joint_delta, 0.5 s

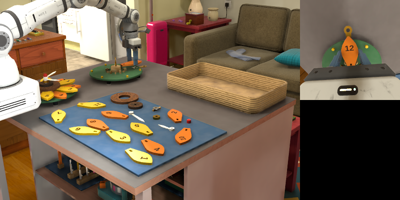R joints -5 70 47 0 63 21, 793 67 60, 0 0 -100, -27 -96 0, 52. Torso joints 546. Base. Camera -588 -1378 625, 67 65 -36, 69 -73 -2

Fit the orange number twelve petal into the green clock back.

R499515500495483504514 B500500500
